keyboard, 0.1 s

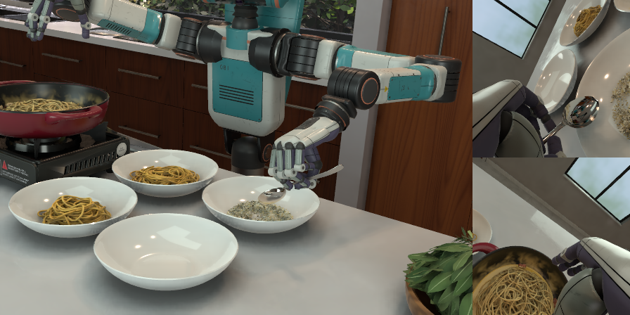R -364 183 1304, 0 100 0, -71 0 -71, 93, tips 15 -10 122, 21 103 119, 4 105 123, -13 105 119, -28 101 98. L 116 385 970, -3 94 -33, 90 17 40, 0, tips 18 -32 104, 20 -49 108, 5 -30 90, -9 -33 101, -18 -32 71. Camera 490, 2 32 95, 100 -5 0

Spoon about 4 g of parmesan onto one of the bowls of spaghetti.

L> f1
